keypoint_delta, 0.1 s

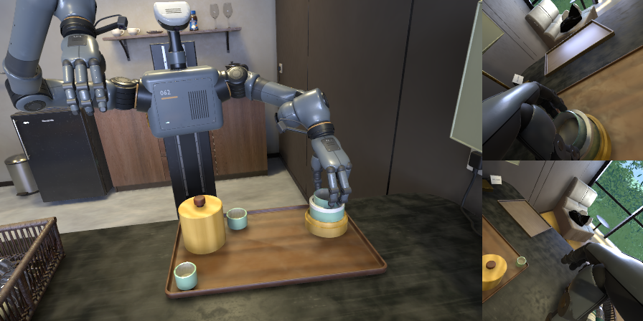R -302 91 603, 0 100 0, 29 0 -96, 96, tips 17 -13 122, 29 106 123, 6 107 125, -18 107 121. L 182 353 618, 0 100 0, -30 0 96, 57, tips 16 -9 123, 27 -82 124, 6 -83 125, -14 -42 56. Camera 453, -3 38 93, 100 7 0

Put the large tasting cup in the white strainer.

R500500500 L500503501498501504500501495t500501500i500499500m500499500r500500500
